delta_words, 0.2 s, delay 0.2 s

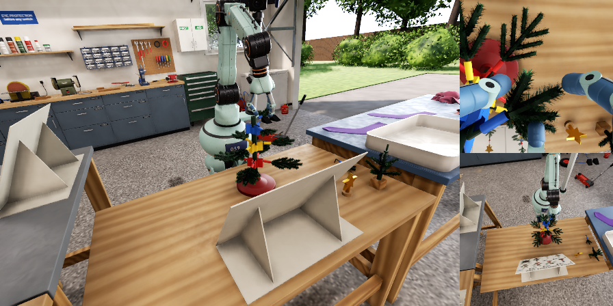R 126 226 848, 12 98 18, 99 -10 -8, 53, tips 0 -35 146, 31 17 146, -30 17 146. Base. Camera 537, -4 43 90, 100 8 0

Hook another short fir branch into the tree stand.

R down 2 close 15t500507498i491494497m509495498 B500500500
